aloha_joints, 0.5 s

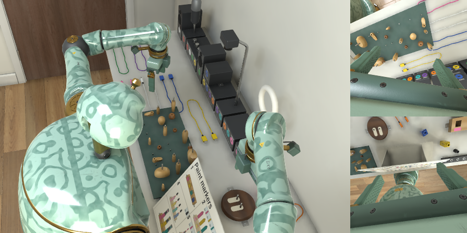R joints 136 33 -101 103 -94 115 -150, 411 -131 455, 0 0 -100, 0 -100 0, 110. L joints 118 91 -104 105 133 -121 18, 368 511 286, -1 0 -100, 61 79 -1, 110. Torso joints 337. Base. Camera 1 -619 1322, 26 64 -72, 94 -33 4
[2.058, 1.592, -1.813, 1.841, 2.322, -2.104, 0.316, 1.00, 2.373, 0.577, -1.759, 1.799, -1.641, 2.009, -2.623, 1.00, 0.337, 0.000, 0.000, 0.000]

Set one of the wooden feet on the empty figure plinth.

[2.043, 1.620, -1.820, 1.833, 2.288, -2.074, 0.201, 1.00, 2.374, 0.573, -1.760, 1.795, -1.641, 2.012, -2.624, 1.00, 0.337, 0.000, 0.000, 0.000]
